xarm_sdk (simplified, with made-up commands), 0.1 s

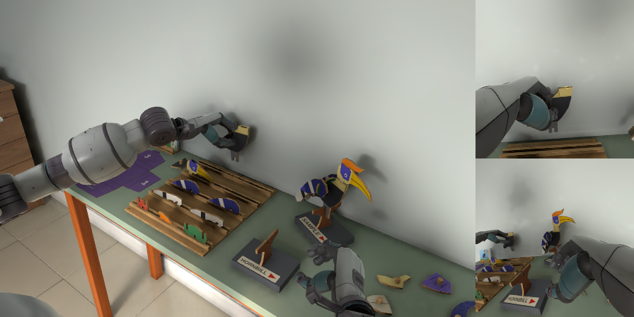R 674 -212 87, 26 74 -62, 95 -8 31, 36, tips 22 30 153, 34 86 154, 9 87 154. L 927 194 139, 45 -46 -77, -90 -22 -39, 0, tips 25 -71 144, 34 -90 155, 9 -89 156. Base. Camera 115 -422 697, 70 51 -51, 59 -80 1
right.set_servo_cartesian([673.5, -212.1, 87.2, 153.6, -46.3, 105.0])
right.set_gripper_position(255)
right.move_thumb(21.7, 30.1, 152.9)
right.move_index(33.6, 85.9, 154.4)
right.move_middle(8.7, 86.6, 154.1)
left.set_servo_cartesian([926.6, 194.1, 139.3, -153.1, -30.7, -91.0])
left.set_gripper_position(0)
left.move_thumb(25.4, -70.9, 143.5)
left.move_index(33.6, -90.2, 155.1)
left.move_middle(9.5, -89.3, 155.5)
base.move(0.0, 0.0, 0.0)

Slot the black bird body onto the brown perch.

right.set_gripper_position(257)
right.move_thumb(21.7, 30.4, 153.6)
right.move_index(33.6, 86.0, 154.4)
right.move_middle(8.7, 86.6, 154.5)
left.set_servo_cartesian([926.5, 193.9, 141.9, -153.0, -30.7, -91.0])
left.move_thumb(26.5, -80.9, 137.4)
left.move_index(33.2, -84.7, 154.3)
left.move_middle(9.2, -84.7, 154.1)
base.move(-0.1, 0.0, 0.0)
